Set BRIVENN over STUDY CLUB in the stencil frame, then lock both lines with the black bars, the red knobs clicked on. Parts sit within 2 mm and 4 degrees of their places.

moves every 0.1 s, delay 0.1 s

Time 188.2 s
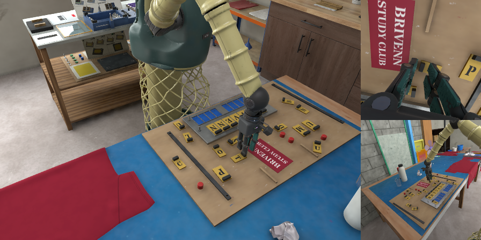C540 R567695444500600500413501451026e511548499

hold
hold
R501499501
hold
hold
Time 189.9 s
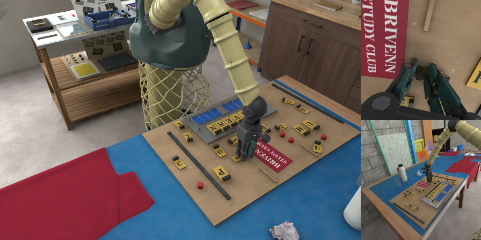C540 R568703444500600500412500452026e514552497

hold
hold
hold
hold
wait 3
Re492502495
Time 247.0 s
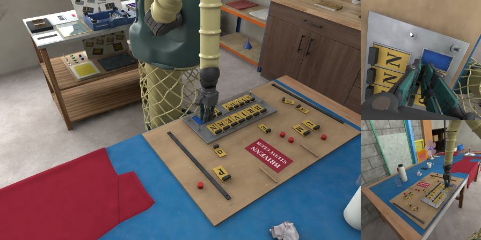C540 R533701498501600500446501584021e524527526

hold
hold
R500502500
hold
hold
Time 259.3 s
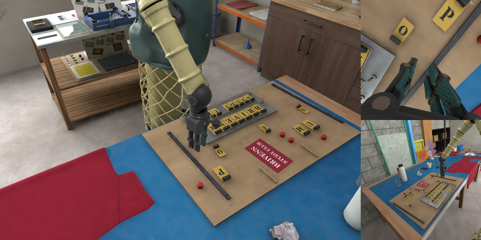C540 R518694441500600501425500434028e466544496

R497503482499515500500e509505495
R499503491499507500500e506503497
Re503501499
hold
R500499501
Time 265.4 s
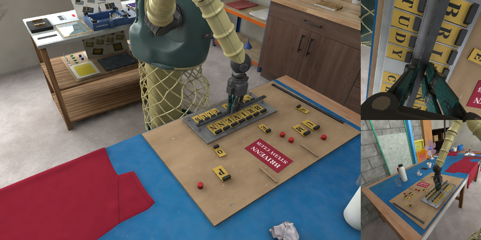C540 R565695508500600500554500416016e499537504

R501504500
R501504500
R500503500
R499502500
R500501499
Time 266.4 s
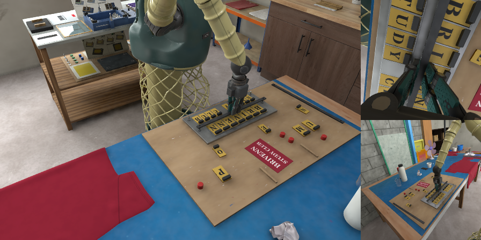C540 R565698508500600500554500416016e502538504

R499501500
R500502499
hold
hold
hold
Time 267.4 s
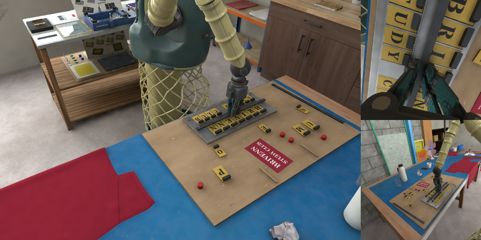C540 R565700508500600500554500416016e504540504

hold
hold
R500500501
hold
hold
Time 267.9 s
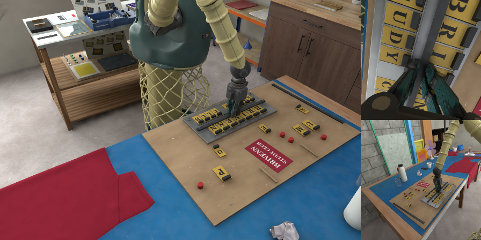C540 R565701508500600500554500416016e505540504

R500500500500500500510
R500500500500500500508
hold
hold
hold
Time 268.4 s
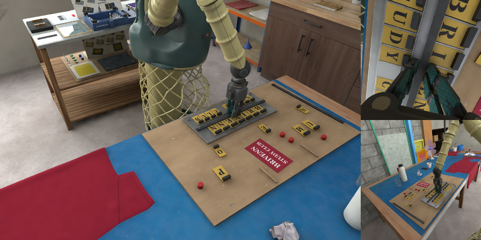C540 R565701508500600500554500416024e505540504

hold
R500497500
R501493500
R503488502500498500500
R508485504500496500504
R521486507500490500500e497502497
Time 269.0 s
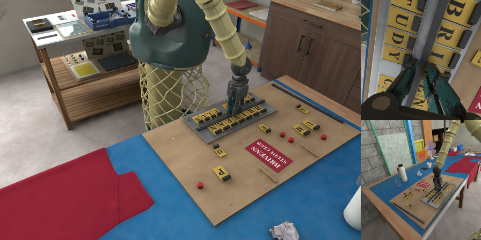C540 R568696509500600500558500419028e502538505

R533489510500484500500e507508494
R545495514500479500500e521514494
R554499517500474500500
R558500519500472500500
R559500519500472499500
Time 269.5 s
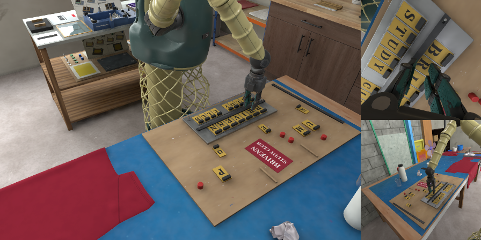C540 R592693517499600499586500448028e515546502

R559500519501471499500e535525495
R560500519501471499500e536527496
R560501519500471499500e537527500
R559501519500471499500e538527503
R559500519500472499500e538527505
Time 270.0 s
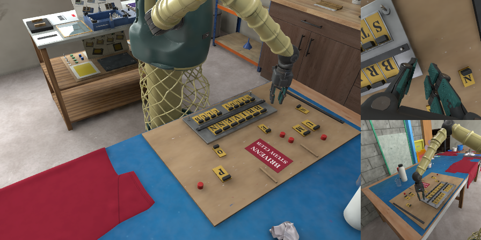C540 R628693528499600500600501507028e536560502

R559500519500472499500e538528507
R559501519500472499500
R556502518500473499500
R548503515500477498500
R537504512500482498500
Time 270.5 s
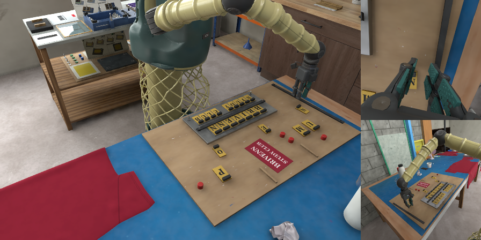C540 R656694537499600500587501550028e556575508

R522504507500488499500
R511504503500494499500
R504502502
hold
R500500500
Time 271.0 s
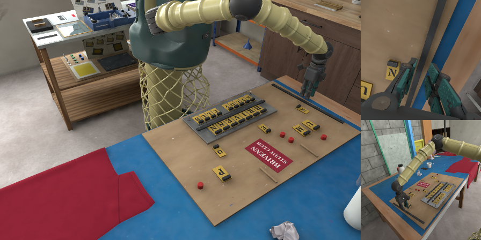C540 R662696539500600500580500560028e561579510

hold
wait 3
R499500499
Re499503497
hold
hold
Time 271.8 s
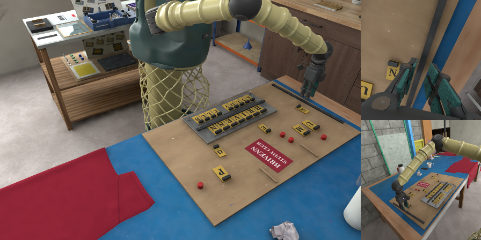C540 R662696539500600500580500559028e561580509

hold
R501506500
R501513500
R501518500
R501519500
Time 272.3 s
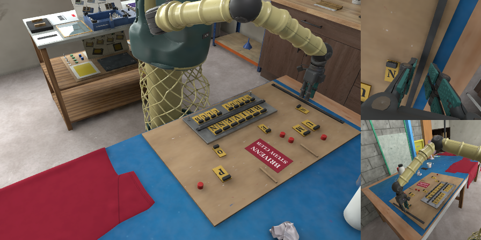C540 R662701539500600500580500559028e562582510

R500515501
R500510500
hold
hold
hold
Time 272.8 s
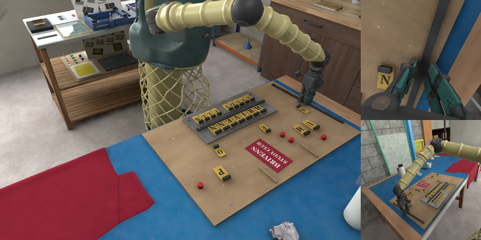C540 R662705539500600500580500559028e564585510

R500502501500500500472
hold
R500502501
hold
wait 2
R500497500
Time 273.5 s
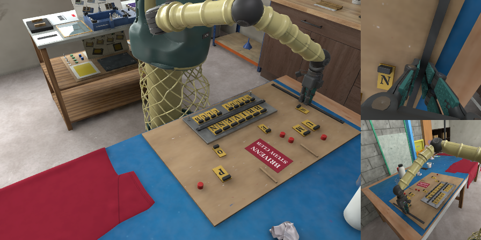C540 R662705539500600500581500559016e564585510

R500492500
R499484500500501500500e494493498
R495479500500502500500
R486478499500506500500
R475479497500511501500
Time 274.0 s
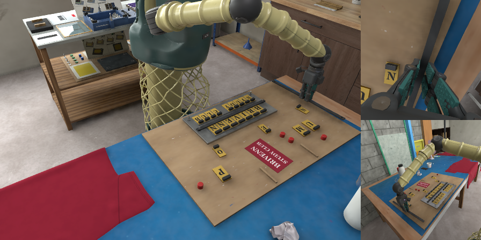C540 R659697539501600500583500556016e560579509

R461483495500516501500
R450488494500521500500e466469489
R445493494500524500500e464471489
R443498494501524501500e465472493
R442500494501524502500e466472496
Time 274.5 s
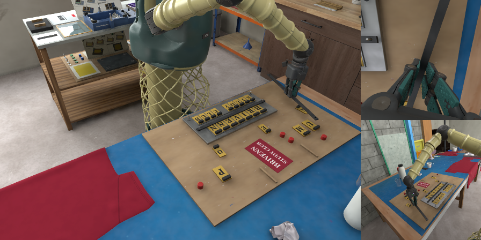C540 R633692535501600500598499519016e542562504

R442499493500525501500e467472499
R442499493500525501500e467473500
R442499494500524501500e468475502
R443500493500524501500
R443500493500524501500
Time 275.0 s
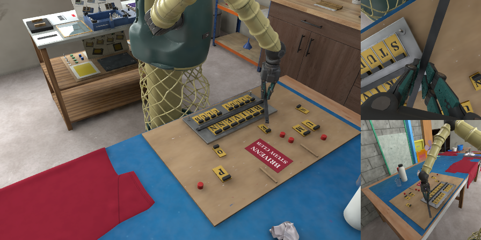C540 R601692531501600500596499472016e523547505

R442499494500525502500
R442499494500525502500e470477509
R443499493500524501500e471478510
R444500493500524501500e474478513
R448500494500522501500e478480514
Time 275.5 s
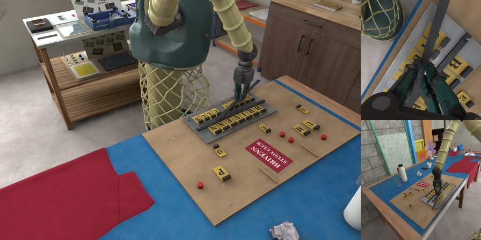C540 R569692527501600500572500431016e506533510

R454500495499519501500e483483513
R467501496499514501500e492488510
R480504498500509501500e501494507
R491505499e505499504
R498504499500501501500e505501501
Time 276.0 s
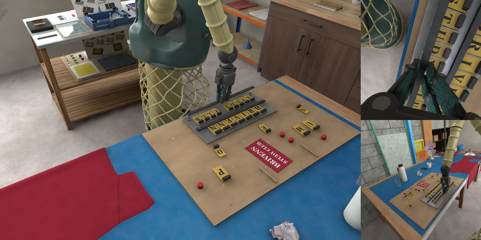C540 R553694526500600500555500416016e502528515

Re504501500
hold
hold
hold
R499502500e502501500
R499504500e504502500
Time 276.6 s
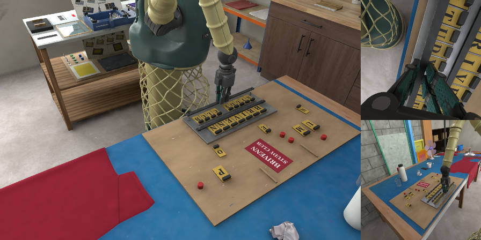C540 R553694525500600500554500416016e504528515

R499505500e506502500
R500505500e507502501
R500503500e506501501
R499502500e503500500
R500501500e501501499
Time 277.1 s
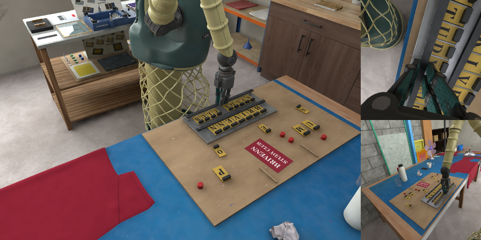C540 R553697525500600500554500416016e507529515

R501500500e501501499
R501501500e503500501
R501501502e504500502
R499501502e503500502
Re502499502
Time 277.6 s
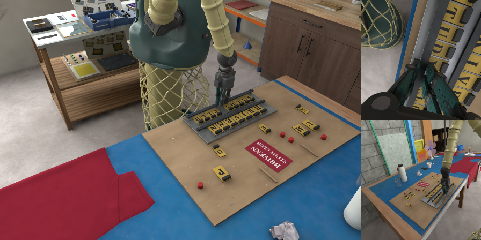C540 R553697526500600500554500416016e508529516

R499501500e501500500
R500502500e502502499
Re502501499
hold
hold
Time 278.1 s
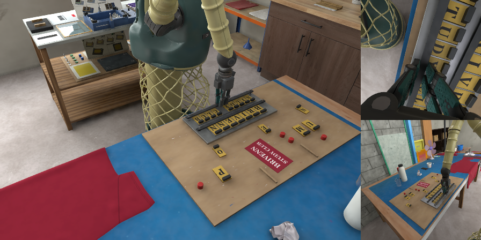C540 R553698525500600500554500416016e509530515

hold
R500502500
R500504500
R500505500
R500505500
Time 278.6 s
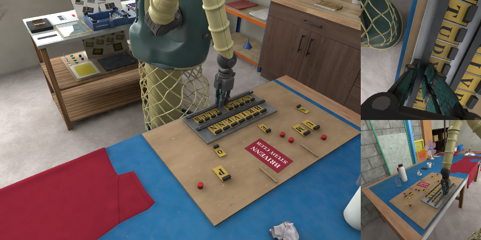C540 R553700525500600500554500416016e511530516

R500504500
R500502500e504501501
Re502500501
Re501500501
Re500500501
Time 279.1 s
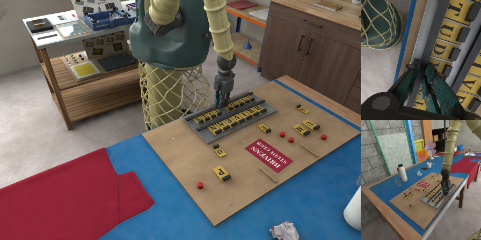C540 R553701525500600500554500416016e513531516

Re500500500
Re500500500
Re500500500
R500500500500500500510
R500500500500500500508
hold
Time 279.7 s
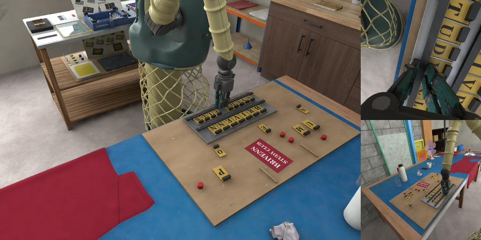C540 R553701525500600500554500416024e513531516

hold
hold
hold
R500496501
R501491500
R503487498500502500500
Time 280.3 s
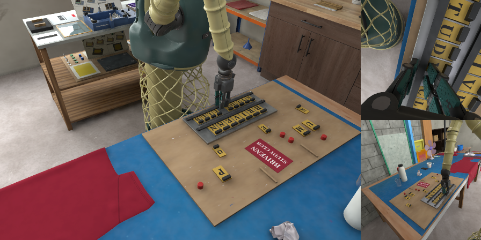C540 R553699525500600500554500416024e510530516

R508486493500504500510
R520487484500509500500
R531491475500515500500
R541496467500520500500e506514487
R548499461500523500500e514518486
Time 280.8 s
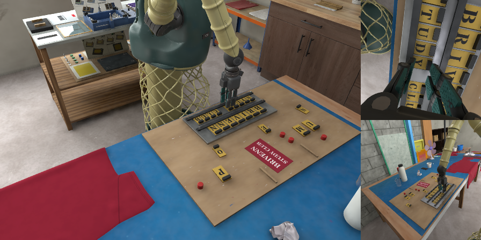C540 R566694514500600500534500406034e505533511

R550500459500524500500e520519487
R550500459499524500500e524519490
R550500459499524500500e527519493
R551500459499524499500e529520495
R550501459499524499500
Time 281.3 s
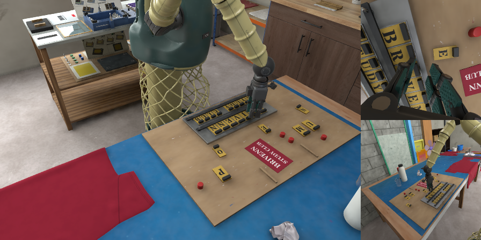C540 R591693494499600501493501400034e518544505

R548501460499523499500
R542502466499520499500
R534504473499516499500
R521504483499510500500
R510503492499505500500
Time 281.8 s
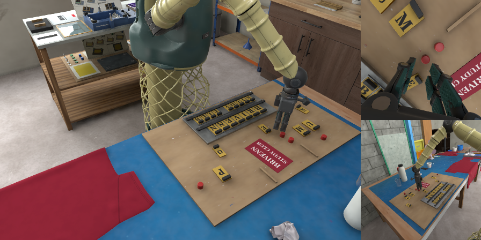C540 R614695476500600501457501410034e533555504

R503502497
hold
hold
hold
R500505501
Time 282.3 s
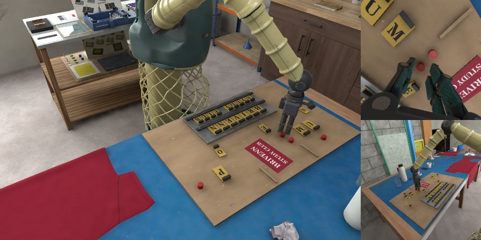C540 R615695474500600500455500411034e534555504

R500511501
R500515501
R500515500e503509495
R500512500
R500508500
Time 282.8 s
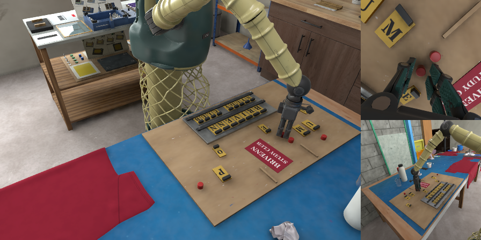C540 R615703474500600500455500411034e536559502

R500503501
hold
hold
R500500500500500500466
hold
